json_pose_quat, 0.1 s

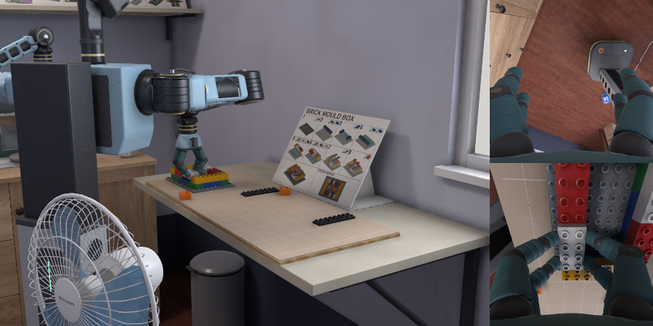R 445 -51 67, 2 -2 -100, 85 -52 2, 25, tips 19 -19 130, 19 21 131, -19 21 131, -19 -20 131. L 286 421 298, 0 0 -100, 0 -100 0, 112, tips 19 66 131, 19 -66 131, -19 -66 131, -19 66 131. Base. Camera -1150 -1039 510, 88 43 -22, 44 -90 -1
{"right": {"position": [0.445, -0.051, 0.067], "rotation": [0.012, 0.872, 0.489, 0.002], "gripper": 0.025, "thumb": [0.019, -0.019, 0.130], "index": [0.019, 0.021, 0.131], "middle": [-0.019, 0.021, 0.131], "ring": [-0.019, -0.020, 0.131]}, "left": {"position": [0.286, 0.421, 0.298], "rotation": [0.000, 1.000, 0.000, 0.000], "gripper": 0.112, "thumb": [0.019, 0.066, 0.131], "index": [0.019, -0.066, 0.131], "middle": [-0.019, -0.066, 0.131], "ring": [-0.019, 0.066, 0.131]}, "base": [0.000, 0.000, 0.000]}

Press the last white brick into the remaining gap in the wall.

{"right": {"position": [0.445, -0.050, 0.062], "rotation": [0.011, 0.872, 0.489, 0.002], "gripper": 0.010, "thumb": [0.019, 0.004, 0.120], "index": [0.019, -0.017, 0.109], "middle": [-0.019, -0.017, 0.109], "ring": [-0.019, 0.017, 0.110]}}
